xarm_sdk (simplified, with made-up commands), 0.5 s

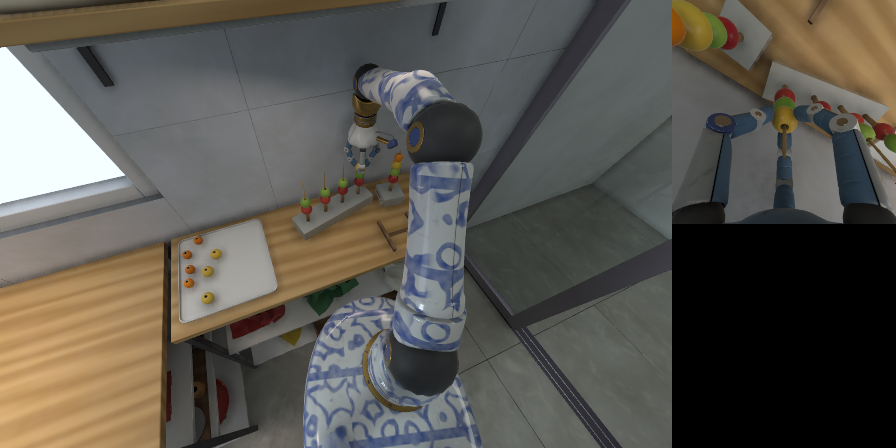R 612 4 171, 1 -1 -100, -34 94 -1, 26, tips 0 -21 146, 19 10 146, -18 11 146. Base. Camera 12 144 698, 58 -6 -81, -10 -99 0
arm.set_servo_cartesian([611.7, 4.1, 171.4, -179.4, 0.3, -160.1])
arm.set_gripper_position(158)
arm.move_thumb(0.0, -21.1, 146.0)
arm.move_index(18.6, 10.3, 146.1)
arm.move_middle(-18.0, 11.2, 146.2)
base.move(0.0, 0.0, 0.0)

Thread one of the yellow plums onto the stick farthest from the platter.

arm.set_servo_cartesian([611.7, 4.0, 192.2, -179.4, 0.2, -160.1])
arm.set_gripper_position(179)
arm.move_thumb(0.0, -23.2, 145.9)
arm.move_index(20.1, 11.7, 146.3)
arm.move_middle(-19.9, 12.1, 146.4)
base.move(-0.2, 0.1, 0.0)
